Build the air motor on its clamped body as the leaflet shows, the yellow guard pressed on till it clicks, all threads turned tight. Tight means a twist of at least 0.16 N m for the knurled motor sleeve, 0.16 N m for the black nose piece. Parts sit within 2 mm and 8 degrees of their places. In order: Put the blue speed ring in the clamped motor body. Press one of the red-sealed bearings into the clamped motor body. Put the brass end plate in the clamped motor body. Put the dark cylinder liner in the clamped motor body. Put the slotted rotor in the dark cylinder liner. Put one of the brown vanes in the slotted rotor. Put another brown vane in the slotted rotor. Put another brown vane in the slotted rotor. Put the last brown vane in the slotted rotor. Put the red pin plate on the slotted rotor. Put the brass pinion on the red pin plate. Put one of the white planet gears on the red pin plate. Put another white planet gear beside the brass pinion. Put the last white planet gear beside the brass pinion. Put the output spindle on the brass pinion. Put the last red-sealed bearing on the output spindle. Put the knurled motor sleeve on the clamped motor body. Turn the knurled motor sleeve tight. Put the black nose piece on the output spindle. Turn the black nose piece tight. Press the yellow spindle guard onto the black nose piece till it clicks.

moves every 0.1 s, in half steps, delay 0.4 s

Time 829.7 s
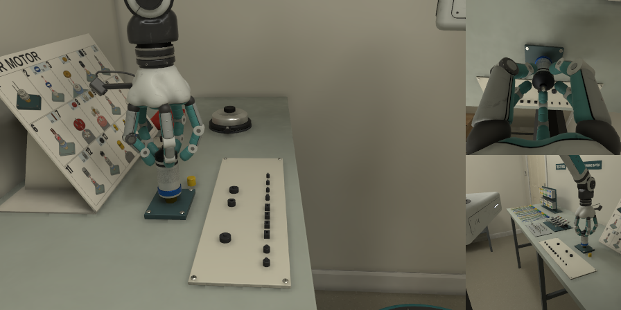C523 R469568402501600500575500567044t500470647i528491646m517524646r482525647l472491646e541435420

R504498502500394500500
R503498499500394500500
R502498501500394500500
R502498501500394500500
R504498502500394500500
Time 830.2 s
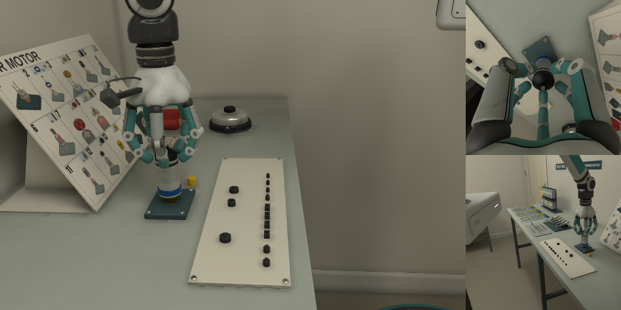C523 R469568402500600500486500599045t500469647i529491646m517525646r482525647l471490646e541435420

R504496502500394500500
R504496502500420500500
R502498501500462500500
hold
hold
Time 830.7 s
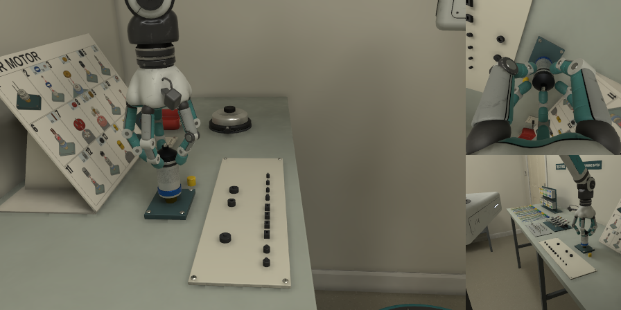C523 R469568402500600500410500544045t500469647i529491646m517525646r482525647l471490646e541435419

R504496500500494500500t500501500
R504496500500456500500t500505500i497501500m498497500r503497500l503501500
R504498502500422500500t500506500i496501500m498496500r503496500l504501500
R502498501500438500500t500506500r503496500
R502498501500474500500i496501500m498496500r503496500l504501500
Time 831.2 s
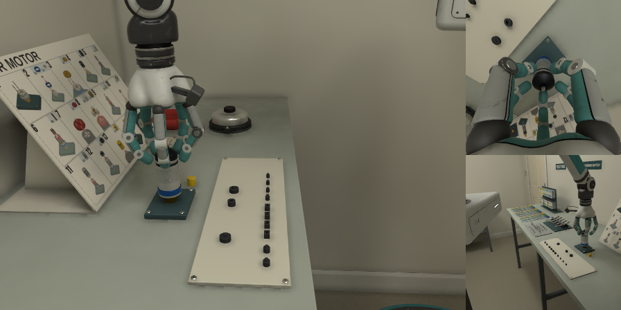C523 R469568402500600500402500518045t500469647i529491646m517525646r482525647l471490646e541435419

Rt500501499i496501500m501500500l504501500
Rt500504498i498501499m498498499r502497498l502501499
Rt500509496i492503496m494492496r506491495l508503496
Rt500513494i485505492m490486492r510486491l514505493
R504496502499504502500t500514493i483505491m489485491r512485490l515505492
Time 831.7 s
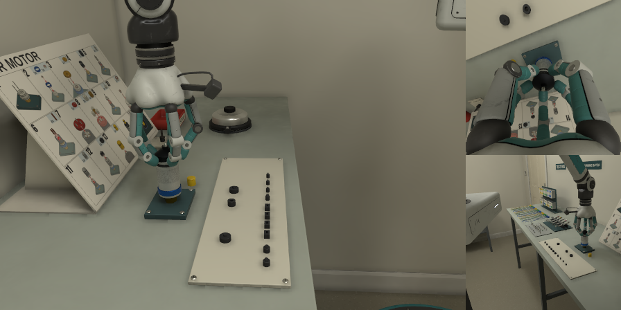C523 R469568402500600500403500477036t500475647i525492647m515521647r484521647l475492646e541435419

R504496502499538502500
R502496501500580500500t500513494i485505492
R502496501500602500500
R502496501500606500500
R502496501500606500500
R502496501500606500500
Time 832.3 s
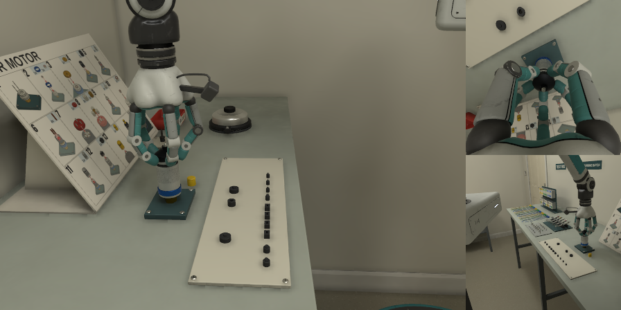C523 R469568402500600500400500496033t500477646i523492646m515520646r486520646l477493645e542435420

R504496502499608502500
R504496502499608502500
R502496501500606500500i485507492m487488491r509485491l514502493
R502496501500606500500
R502496501500588500500i486510492m484489491r506483492l514499494
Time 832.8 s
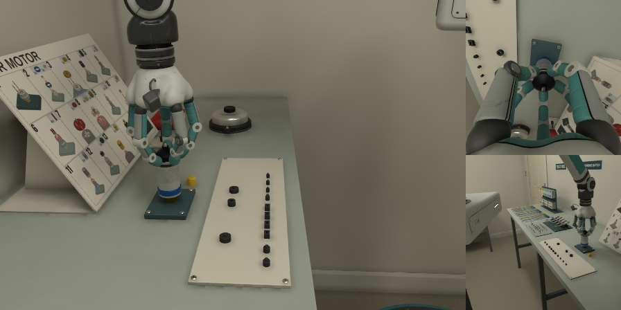C523 R469568402500600500441500581033t500477646i523492646m516520646r486520646l477493645e541436419

R504496502500548500500i488514492m483491491r503481491l516494493
Ri490517492m481494492r500479492l518489493
Ri491518493m480496492r498478492l519486493
Ri491519492m479496492r497478492
Rt500508496i494509496m489497496r499488496l510498496
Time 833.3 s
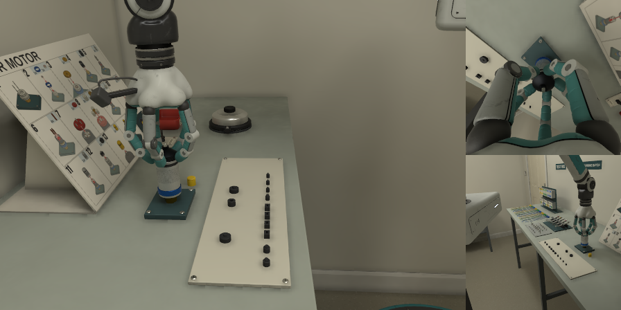C523 R468568402500600500523500597032t500477646i520487645m519515645r492523645l475500645e541436420

Rt500501500i498498500m500499500r501499500l500507499
Rt500499500i499497500m501499500r501500500l498507500
Rt500499500i500497500m501500500r500500499
Rt500499499r499499499l499503499
R504498502t500499499i500499499m500501499r498500499l499502499
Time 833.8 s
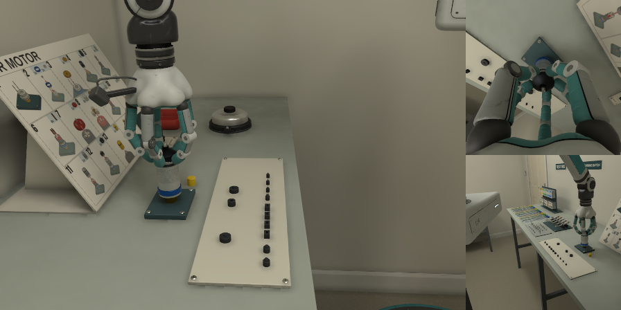C523 R468568402500600500524500597033t500476647i522490645m518517645r491524646l476492646e541435420

Rt500496499i503499499m501504499r496503500l496501499
Ri503499499m502504499r497503500
Rm501502500r499502500
Ri502501501m499502501r497500501l500497501
R502488501i502503501m497503501r496498501l501495501
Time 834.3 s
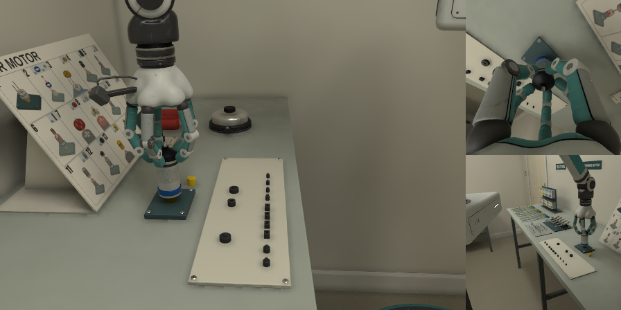C523 R469568402500600500525500597037t500473647i523487646m521517645r491525645l473498645e541435420

R502466501i503504501m497504501r495498501l501494501
R504450502i502503501r496498501l500496501
R504446502m499502501l500497501
R502456501
Rl500499500
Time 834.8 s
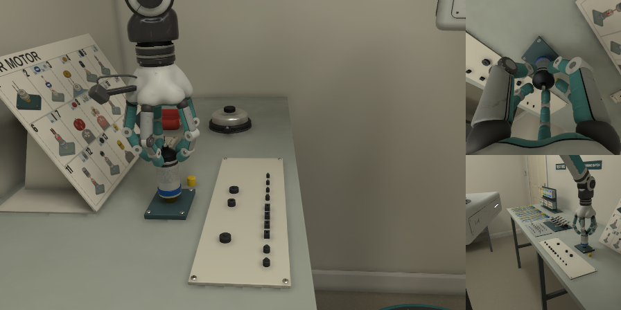C523 R469567402500600500525500597043t500470646i527488646m520522646r486526646l471495646e542435420

R503494499r499500500
hold
hold
R505482507500504500500t500502501i497502500m498498500r502496500l503501500
R508472518500508500500t500504501i495502500m496496500r503495500l504501500
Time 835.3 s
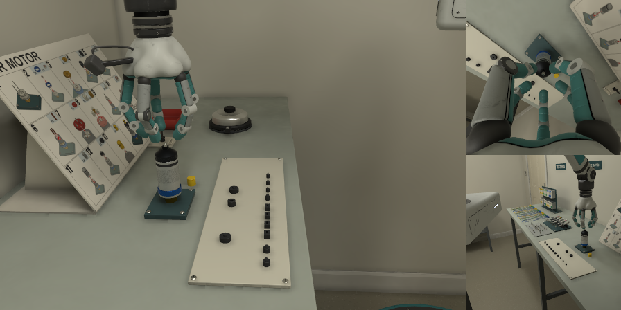C523 R469557402500600500525500597044t500470646i529490647m518524647r483525647l471491646e545429421

R514486537500516500500i495502500r504495500
R521516554500526500500t500506500i495502500m497496500r504496499l504501500
R523542567500530500500i496502500m497496500l504501501
R525556568500532500500t500504498i495502498m497495498r504495498l505501498
R521562559500528500500t500511495i485505493m491487493r509487493l515505493
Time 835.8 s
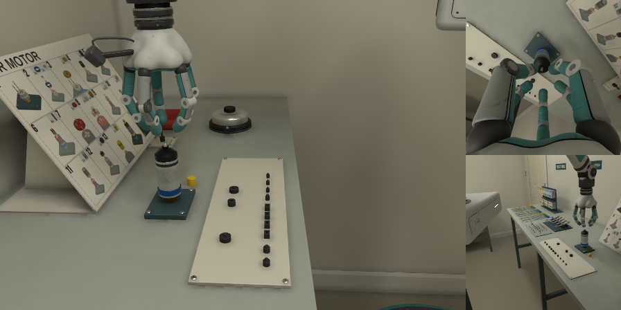C523 R469554404500600500529500596038t500473647i526491647m516522647r484521647l474492646e546426421

R518566543502520501500t500501500i499500500m500499500r500500501l501501500
R511572526502512501500t500498502i503499502m502503502r497503502
R509574514
R504560505
R504538502t500499500
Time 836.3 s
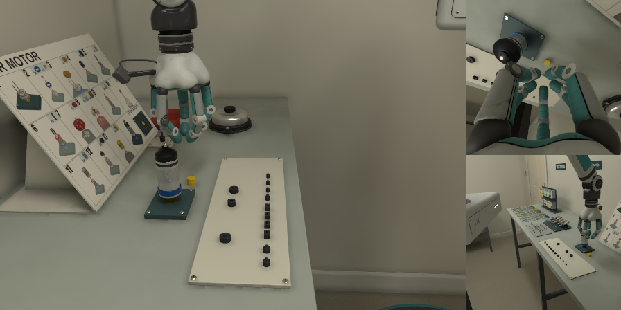C523 R475567420500600500553500585016t500483644i515495643m509513643r491512643l484495643e544428428

R502516501
R502502501
hold
hold
R503514499
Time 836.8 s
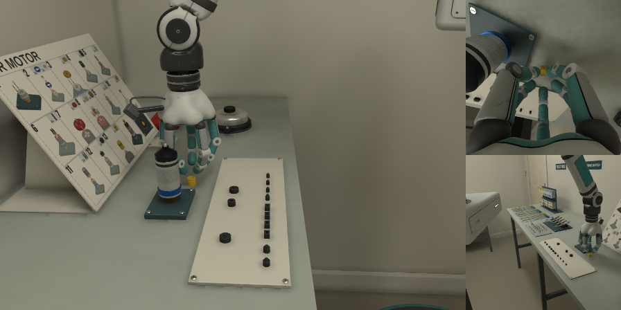C523 R476582423501600500556499583028t500478647i520493647m513518647r487517647l479494647e538439429

R501532498
R503534499
R502524501
R502512501
hold
hold
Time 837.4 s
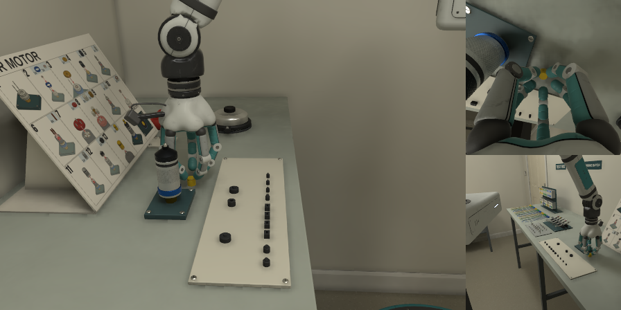C523 R476585423500600500556500583028t500478647i520493647m513518647r487518647l479494647e537442429

hold
Rt500504500i497501500m498497500r502497500l503501500
Rt500505500i495502500m497496500r503496500l505501500
Rt500505500m497496500r503496500
Rt500505500i495502500m497496500r503496500l505501500
Rt500505500i495502500m497496500r503496500l505502500
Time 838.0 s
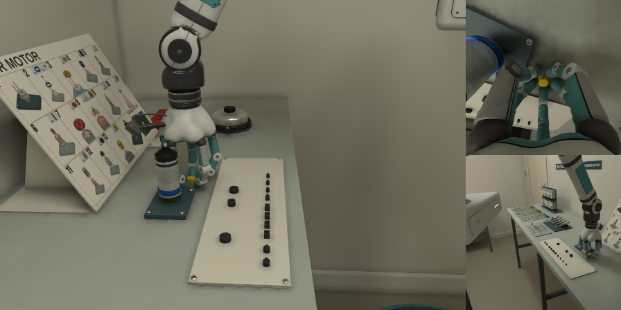C523 R475590423500600500556500583028t500478647i520493647m513518647r487518647l479494647e536445429

Rt500505500i495502500m497495500r503496500l505502500
Rt500501500i497501500m498497500r501499500l505502500
Rt500504497i494502496m496495496r504494496l506502496
Rt500508495i488503492m493490492r508490492l511503492
Rt500512493i484505489m490486489r510486489l515505489
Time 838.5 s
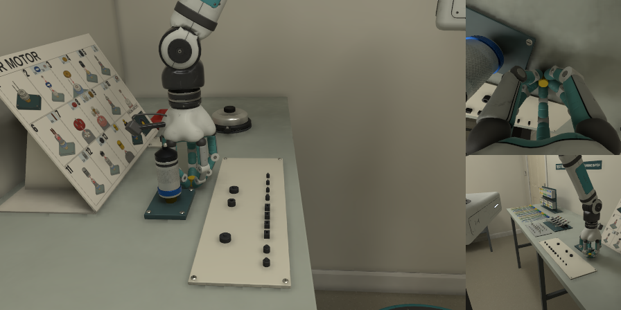C523 R475590423500600500556500583016t500485647i515495647m509513647r490513647l485495647e536445429

R502496501t500511494m490487491r510487491
R502492501m490488491r509488492l514504492
R502474501
R502450501i485504491r510488491
R502432501
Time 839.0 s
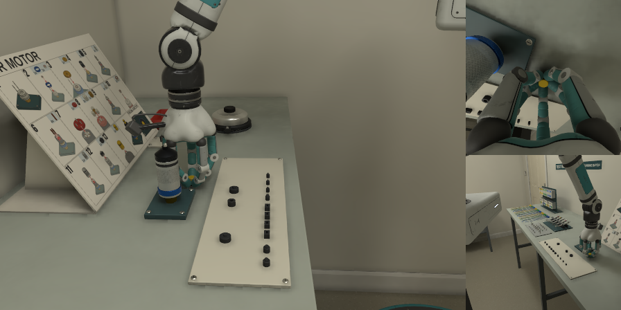C523 R475590423500600500556500583012t500486646i513496647m509511646r491511646l487496646e536445429

R504428500
R501430494
R497436485
R489434465
R483430439500496500500
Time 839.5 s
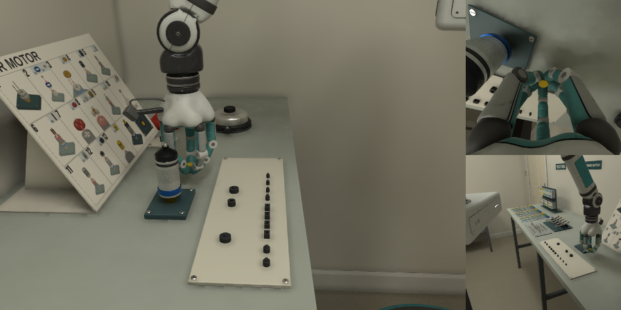C523 R475581423500600500556500583012t500487646i513496646m508511646r491511646l487496646e538438429

R478432422500494500500
R481448426r511489491
R485474447500498500500
R493500471498498499500
R498512487
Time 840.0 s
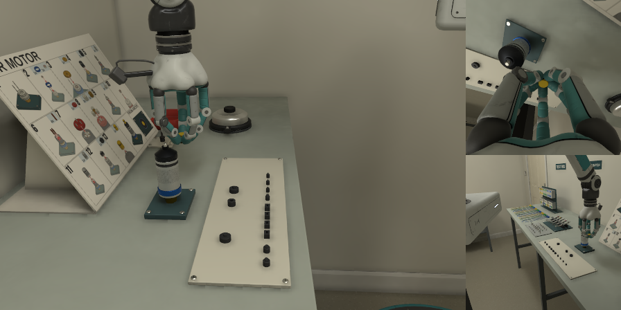C523 R473563415500600500555500584012t500487646i513496646m508511646r491511646l487496646e544428426

hold
hold
R504498502
hold
R504502502501500503500
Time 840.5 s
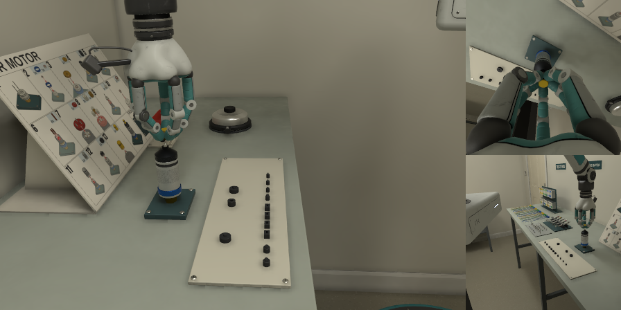C523 R469558402501600500553500585012t500487646i513496646m508511646r492511646l487496646e545429420

R502506501500500504500
R502508501500500504500
R502508501
R502506501
hold
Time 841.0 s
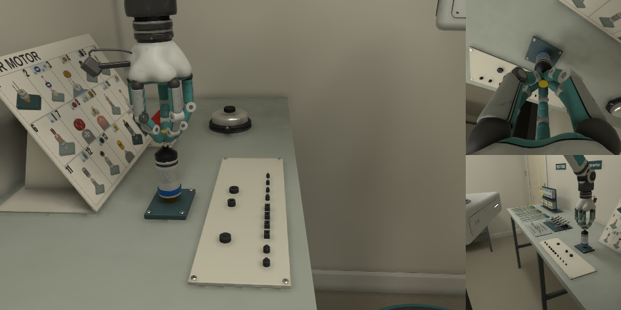C523 R469559402500600500553500585012t500487646i513496646m508511646r492511646l487496646e545429420

hold
hold
R504498502
R504500502501500498500
R504504500i485503491l513504492
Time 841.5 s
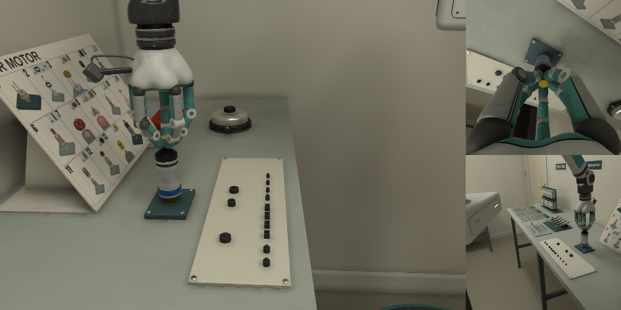C523 R469561402498600500553501585012t500487646i513496646m508511646r492511646l487496646e544430420

R503506499
hold
hold
hold
hold
hold
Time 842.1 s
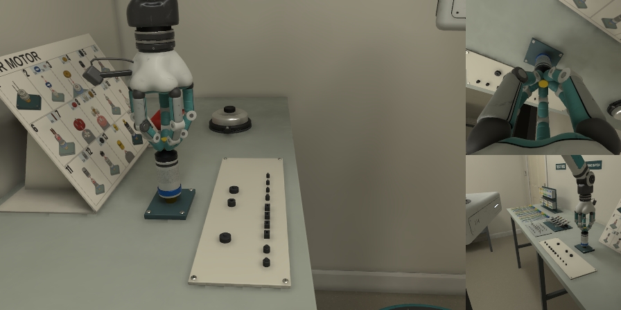C523 R469562402499600501553500585012t500487646i513496646m509511646r492511646l487496646e544431420

R504500502
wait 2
Rt500513492i482505489m487486488r512486489l516505490
Rt500520487i473508480m482478480r518479481l525508482
R504502502t500522485i470509477m480476477r519476478l528508479
R505506503
R505512503m480476477r519477478l528508479
R504518502
R504524502
R505526503i470509476m481475476r519476477l528510477
R505532503
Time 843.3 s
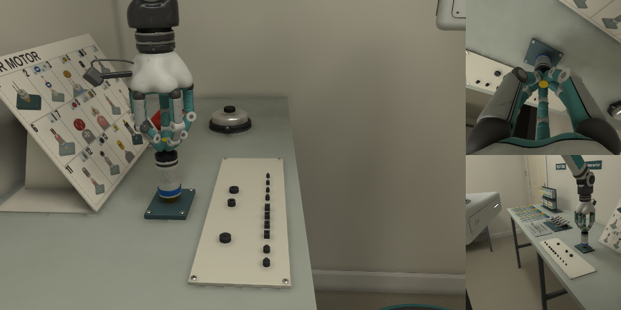C523 R469563402499600501553500585010t500487646i513496646m508510646r492510646l488496646e543431420

R505532503
hold
hold
R505522503
R505512503
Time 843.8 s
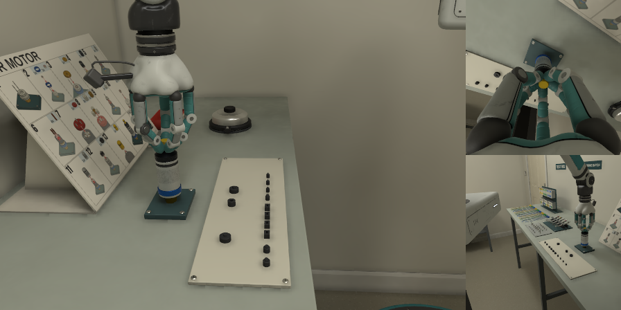C523 R469563402498600500553501585010t500487646i513497646m508510646r492510645l488496645e543433420

R505504503
R505498503
R505496503500500500500
hold
hold
Rt500511493i483505490m490487490r510487490l515505490
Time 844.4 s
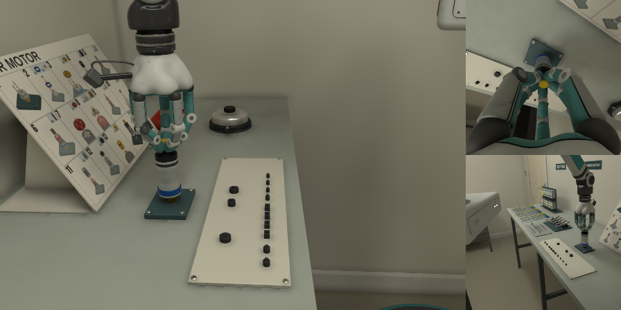C523 R469563402499600501553500585010t500487646i513497646m509510646r492510645l488496645e543432420

Rt500501500i499500500m499500500r500499500l501500500
Rt500499500i500500499m500501500r500501500l499500500
R504498502i500500499
Rt500500499i500500499m500500499r500500499l500500499
Rt500500499i500500499m500500499r499500499l500500499
R504498502t500496499i504499499m503504499r497504499l496499499
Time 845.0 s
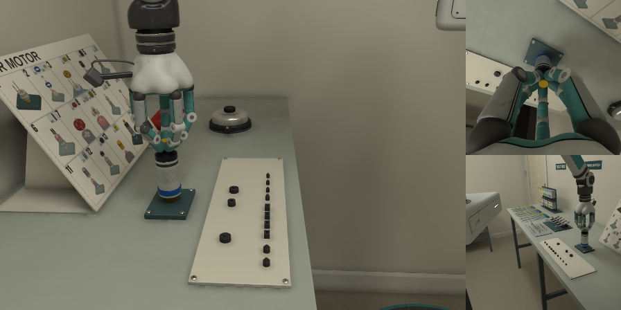C523 R469563402499600501553500585012t500486646i514496647m509511646r491510646l488495646e544431420

Rt500494500i506498500m503506500r496506500l493499500
Rt500493500i506498500r497505501
Rt500497501i503499501m501503501l496499501
R502490501r500501501
R502476501l500500501
R502466501498500499500
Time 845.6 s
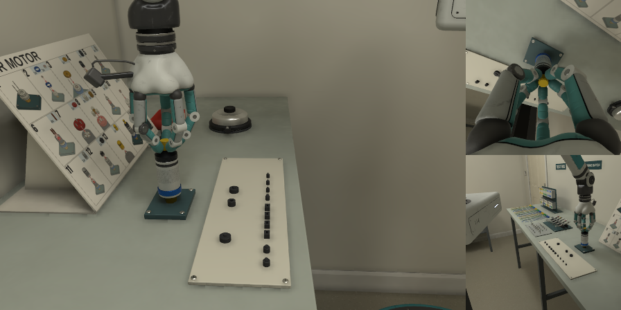C523 R469563402499600501553500585021t500481646i518495646m512514645r489514645l483494645e544431420

R502464501499500497500
R504474502
R503486499
hold
R502498501
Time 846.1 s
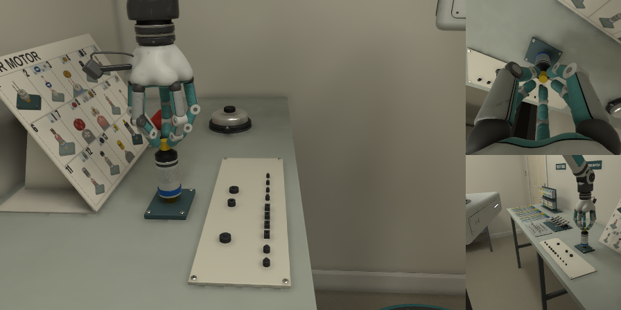C523 R469559402499600500553500585027t500478647i521494647m513517646r487517646l480493646e545429420

hold
hold
R504490502t500498500i501499500m501502500r499502500l498499500
R504478500t500495500i505498500m503504500r497505500l495498500
R508454502t500492500i508497500m505507500r495507500l491497500
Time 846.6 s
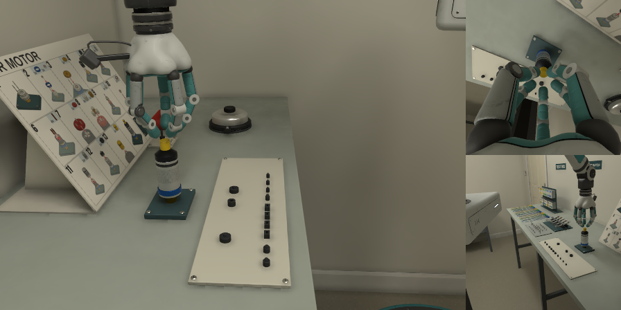C523 R469556402500600501553500585027t500478647i521494647m513517646r487517646l480493647e546428420

R512432502t500490500i510497500m506509500r494509500l489497500
R520420504t500489500i511496500m507510500r493510500l489496500
R533422506t500489500i511496500m507510500r493510500l489496500
R543432509t500489500i512496500m507510500r493510500l489496500
R553442510t500491500i509497500m506508500r494508500l491497500
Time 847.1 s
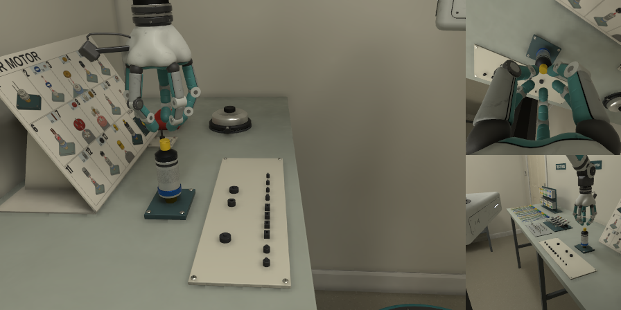C523 R469551402500600501553499585036t500474647i525492647m515521646r485521646l476492646e547425421

R564456512i506498500
R570468513
R566482513
R555490511l499500500
R536494508
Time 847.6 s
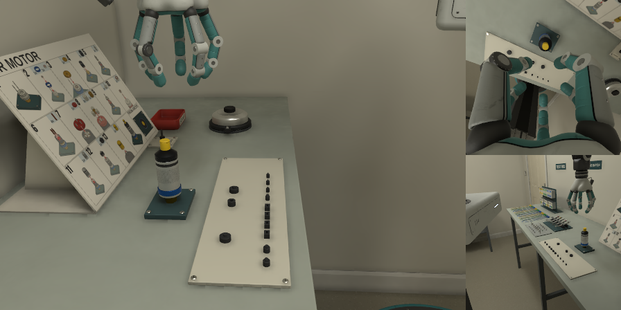C523 R478533404500600500553500585069t500457647i540487647m525535646r475534646l460487646e559410423

R520496504
hold
hold
hold
hold
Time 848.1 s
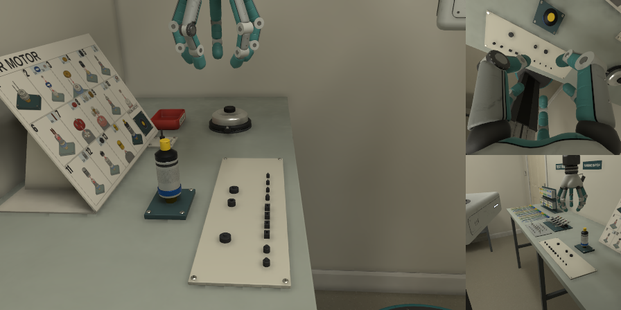C523 R493528407500600500553500585075t500455647i543486647m527537646r473537646l457486647e570401426

hold
hold
hold
hold
hold
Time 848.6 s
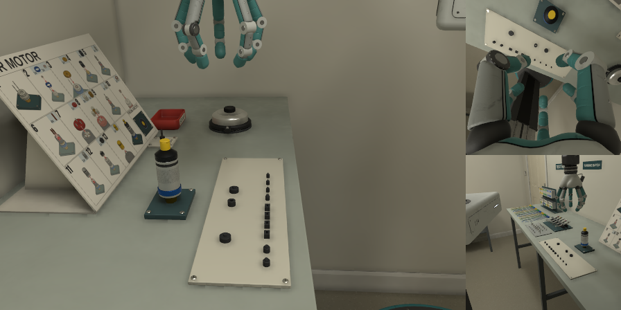C523 R493528407500600500553500585075t500455647i543486647m527537646r473537646l457486647e571401426

hold
hold
hold
hold
hold
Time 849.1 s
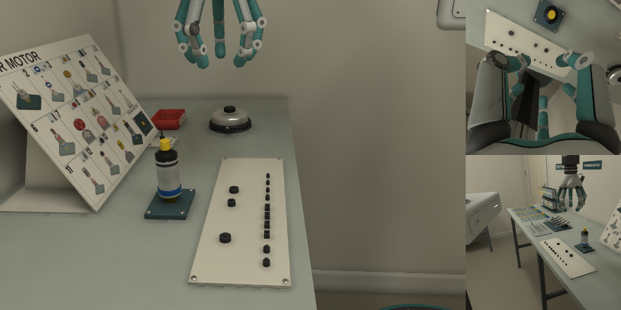C523 R494528407500600500553500585075t500455647i543486647m527537646r473537646l457486647e571401426

done
